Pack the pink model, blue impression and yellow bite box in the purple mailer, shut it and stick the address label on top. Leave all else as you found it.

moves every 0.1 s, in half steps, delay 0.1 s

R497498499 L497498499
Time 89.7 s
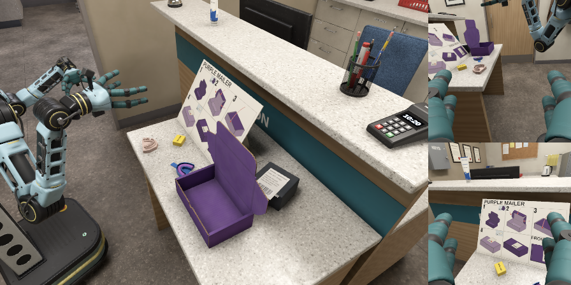C541 R437599428565507575575506434111t519434631i519566631m481566631r481434631e373665371 L351649519559507420419510442112t519566631i519434631m481434631r481566631e265671514

R497492499 L497494499
R497478499e502480499 L497480499e501482502
R497462499e500464500 L498462501e501464502
R497450499e498450501 L498448501e500450500
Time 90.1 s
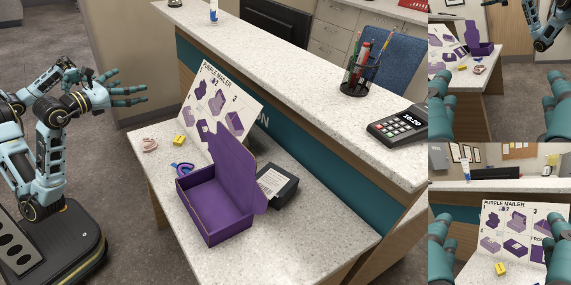C541 R437596428565507575575506434111t519434631i519566631m481566631r481434631e373662371 L351646519559507420419510441112t519566631i519434631m481434631r481566631e265669515

R496450500e495450503 L497450499e500446500
R496460500e496460502 L497462499e499458498
hold
hold
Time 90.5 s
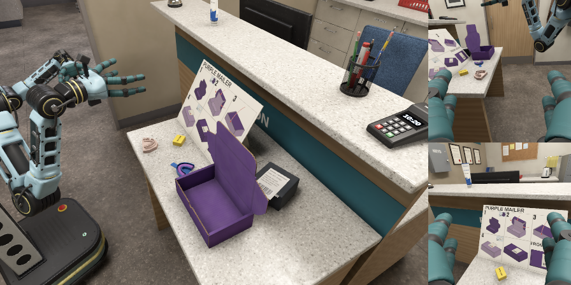C541 R436590428565507575575506434111t519434631i519566631m481566631r481434631e372655371 L351640519559507420420510441112t519566631i519434631m481434631r481566631e265661514

hold
hold
B500497500
R497498499 B500492499
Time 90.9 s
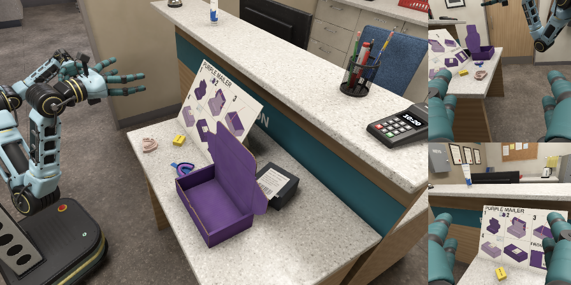C541 R437589428565507575575506434111t519434631i519566631m481566631r481434631e373655371 L351640519559507420420510441112t519566631i519434631m481434631r481566631e266661514

B500484497
B500476496
B500469495
B500463494
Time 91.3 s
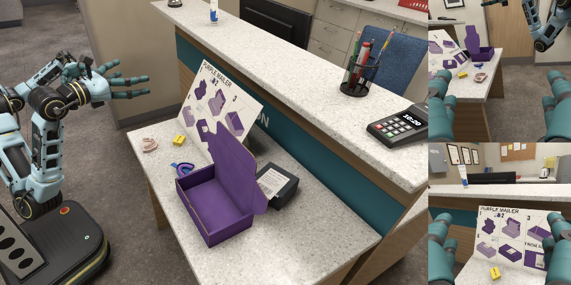C541 R443589421566507575574506433111t519434631i519566631m481566631r481434631e379655364 L358640512558507419419510442112t519566631i519434631m481434631r481566631e273661508

B499457493
B499451492
B499446491
B499442490
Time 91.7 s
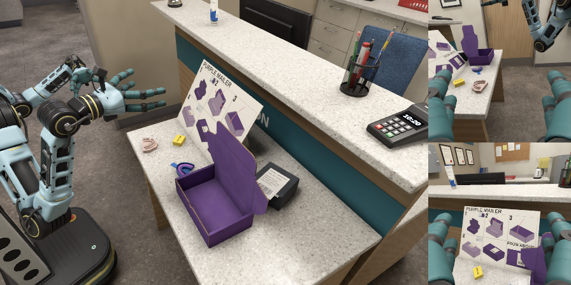C541 R458589403568507573573506432111t519434631i519566631m481566631r481434631e392655348 L375639497556507418418510444112t519566631i519434631m481434631r481566631e290661495

B499439490
B500435489
B500433489
B499431489
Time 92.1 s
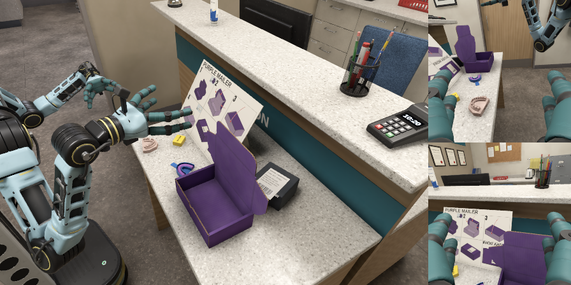C541 R477589379570507571571506429111t519434631i519566631m481566631r481434631e410655326 L398640476554507416416510447112t519566631i519434631m481434631r481566631e312661476

B499431489
B499431489
B499432489
B499434489
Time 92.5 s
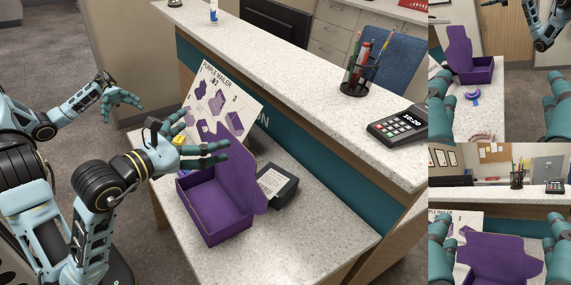C541 R497589353572507569568506427111t519434631i519566631m481566631r481434631e428655302 L421640452551507414414510450112t519566631i519434631m481434631r481566631e335661455

B499437489
B499440490
B499444491
B499449491
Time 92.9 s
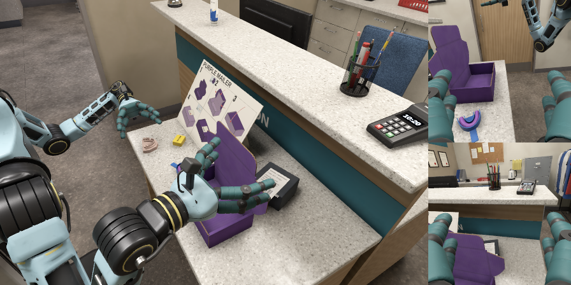C541 R516590326575507566566506425111t519434631i519566631m481566631r481434631e443655281 L442639428548507413413510453112t519566631i519434631m481434631r481566631e355661436

B500454492
B500460494
B500467495
B500474495
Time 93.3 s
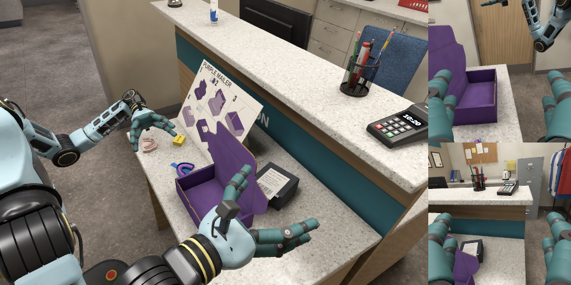C541 R525590313576507565565506424111t519434631i519566631m481566631r481434631e453655266 L453640415547507412412510454112t519566631i519434631m481434631r481566631e368661423

B500481496
B500488498
B500494500
hold
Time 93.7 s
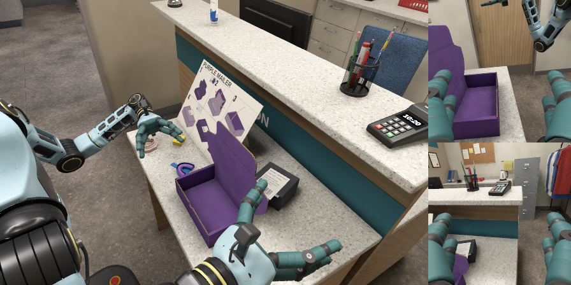C541 R528590307576507564564506423111t519434631i519566631m481566631r481434631e456655261 L458639410546507412411510455112t519566631i519434631m481434631r481566631e372661419

hold
hold
hold
R504504509498494501500 L507472506485492505500
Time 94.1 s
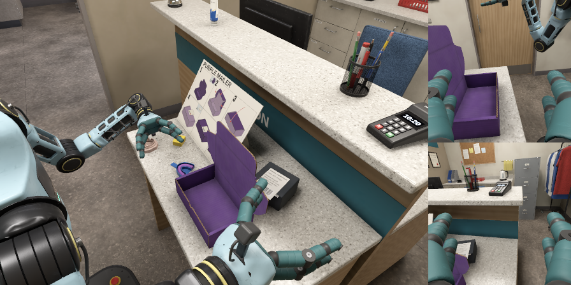C541 R528589307576507564564506423111t519434631i519566631m481566631r481434631e456655261 L457640411546507412411510455112t519566631i519434631m481434631r481566631e372661419

R511508519499488503500 L516444515467486511500
R516510530497482503500 L520420524452482516500
R518512534498482505500 L520410528444482517500
R518514538497480503500 L517406532439484520500
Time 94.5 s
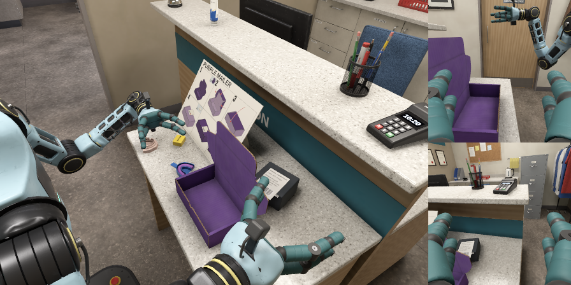C541 R531592313569510571571506430111t519434631i519566631m481566631r481434631e458653260 L461626415555488417417488446112t519566631i519434631m481434631r481566631e374662418

R518514540497478503500 L512402536434486519500
R518514544495476504500 L509402542430490519500
R517514547495476504500 L504400547425494519500e521502479
R516516550495476504500 L501402555422500521500e521502479
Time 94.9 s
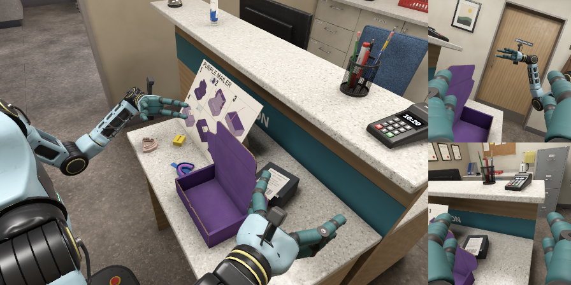C541 R534594320560513579579507439111t519434631i519566631m481566631r481434631e463651260 L463611421562467428422461451112t519566631i519434631m481434631r481566631e377662415

R515516551495474503500 L498402558419504520500
R514516553492474502500 L494406562416508519500
R513516556492472502500 L489410567414512518500
R509516558492472502500 L487418572411518517500
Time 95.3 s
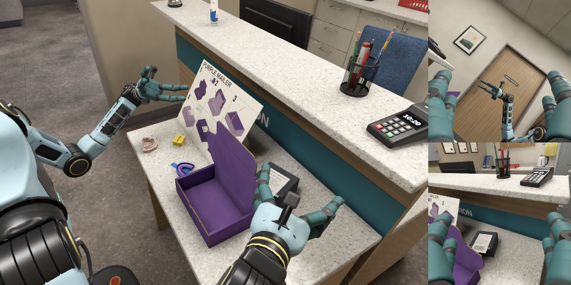C541 R537597329547517587587506452111t519434631i519566631m481566631r481434631e468647259 L463594432564445447427435480112t519566631i519434631m481434631r481566631e380662413

R507516558492472502500 L486422575410522515500
R507518558489472501500 L485430577409526513500
R505518559489472501500 L483436578408528512500
R505518557489472501500 L482446581406532511500
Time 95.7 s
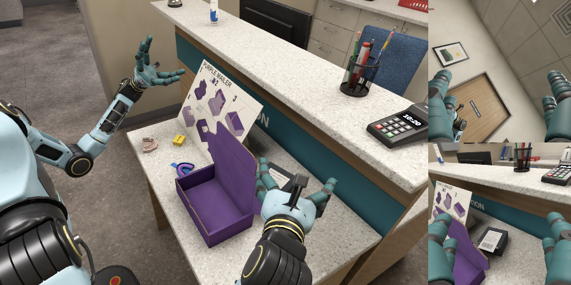C541 R539601339531523592594504467111t519434631i519566631m481566631r481434631e475641260 L461581445564429472434430527112t519566631i519434631m481434631r481566631e381661413

R502518556489472501500 L482454581405536509500
R501520555488472499500 L484464580406538506500
R500522553488472499500 L486472579405540504500
R500522548488472497500 L489482576406542502500
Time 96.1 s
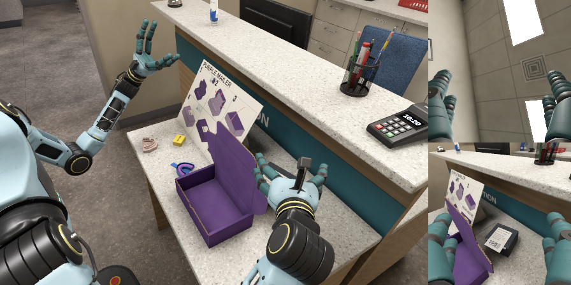C541 R539605349515529594599503483111t519434631i519566631m481566631r481434631e481636262 L459574459564423499448455573112t519566631i519434631m481434631r481566631e379661416

R501522546488474497500 L492490572405544500500
R500522544488474497500 L493500567404544498500
R501522539488476497500 L498506563404546498500
R501522535488476497500 L500516557403546496500
